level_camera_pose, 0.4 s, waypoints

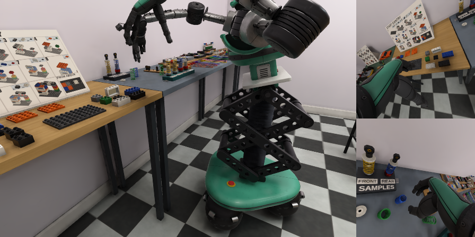R -236 142 1157, 1 100 0, -35 0 94, 37, tips 15 21 124, 24 73 125, 6 73 125, -10 41 66, -21 39 59. L -86 22 633, 1 100 0, 99 -1 -11, 96, tips 15 12 123, 21 -106 124, 4 -106 125, -13 -107 122, -28 -104 102. Base. Camera 1042, -1 41 91, 100 3 0
R441535539501600500465500594037t500500500i500500500m500500500r500500500l500500500 L479505408501600500599499489096t500500500i500500500m500500500r500500500l500500500 B500500500

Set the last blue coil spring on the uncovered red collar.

R436540538500600500465500594037i500501500
